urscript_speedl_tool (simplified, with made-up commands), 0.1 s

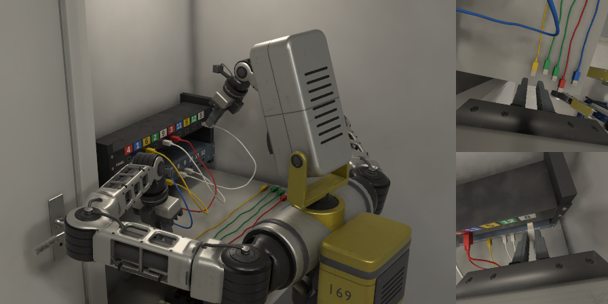R -45 617 1819, -49 82 30, 52 0 85, 13. L -150 763 1376, 12 97 21, 85 1 -53, 18. Base. Camera 832, 0 37 93, 100 0 0

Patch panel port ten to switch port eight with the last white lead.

right: speedl(in_tool([0.039, -0.001, 0.030, 0.00, 0.00, 0.00]), a=5)
right: rq_move(255)
left: speedl(in_tool([0.000, 0.000, 0.000, 0.00, 0.00, 0.00]), a=5)
left: rq_move(212)
set_base([0.000, 0.000, 0.00])
